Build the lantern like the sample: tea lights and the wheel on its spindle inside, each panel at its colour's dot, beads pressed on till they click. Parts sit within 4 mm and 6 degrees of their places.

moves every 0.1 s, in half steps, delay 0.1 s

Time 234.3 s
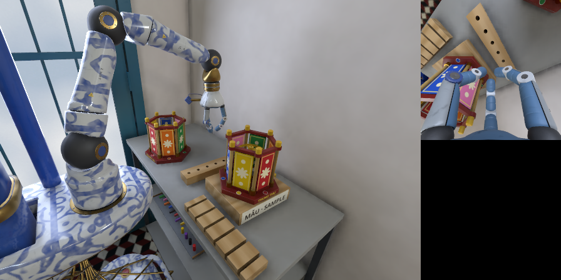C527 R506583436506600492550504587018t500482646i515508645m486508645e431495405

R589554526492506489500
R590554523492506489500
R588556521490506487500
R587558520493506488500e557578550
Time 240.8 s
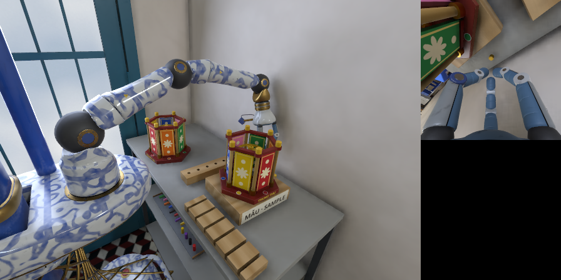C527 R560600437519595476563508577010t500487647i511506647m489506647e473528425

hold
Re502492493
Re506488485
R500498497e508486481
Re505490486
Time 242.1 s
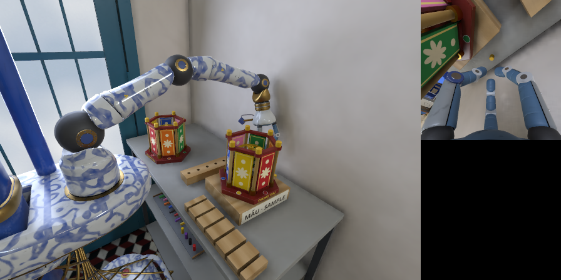C527 R560601436519596477569504572020t500482647i515509646m484509647e474524422

R495510496514532492500
R495510496514532495500
R498514494514532495500
R500516493514532495500
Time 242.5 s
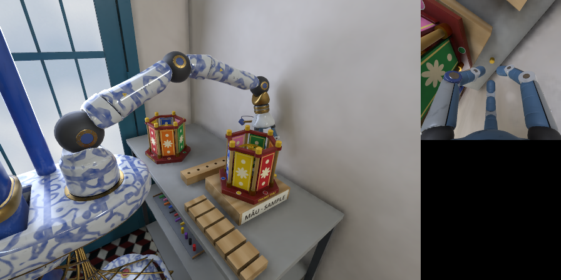C527 R559603436518597482584494553025t500480647i518510647m482510647e473522421

R499516496514532495500
R502516496514534495500
R502520493512534496500
R504520492512532496500
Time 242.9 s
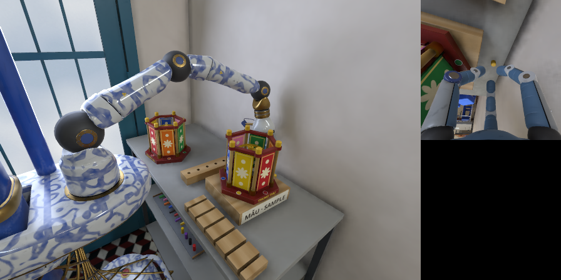C527 R559607434518598488595486529025t500480647i518510647m482510647e473522421

R505522494513532498500
R507522492513532498500
R511524492513532498500
R513524490513534498500
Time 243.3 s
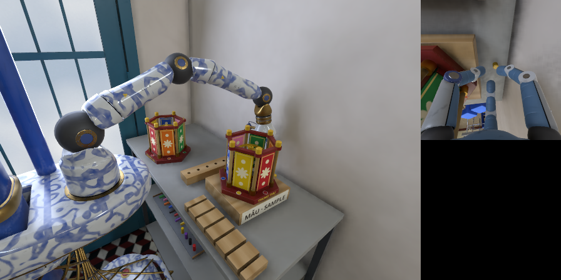C527 R561612433518598492598483502025t500480647i518510647m482510647e474523420

R513524490513534498500
R514526489514532499500
R518528487514532499500
R521528484514532499500
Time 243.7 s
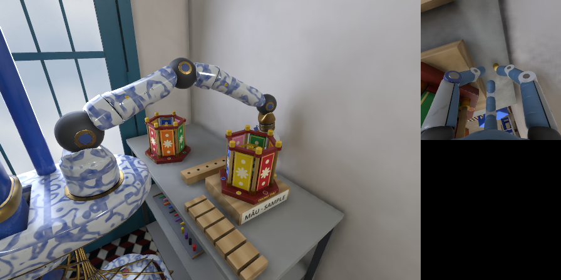C527 R564618431517598498595483475025t500480647i518510647m482510647e478526418

R521526484513532500500
R522524486510528500500
R518520487507522500500
R511512492507514500500
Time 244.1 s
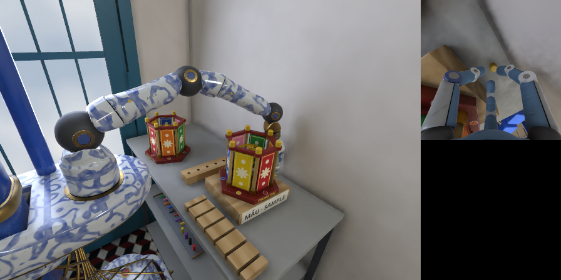C527 R568623428517599502588486455025t500480647i518510647m482510647e482532415

R505506494
hold
R501498502500500500500
hold
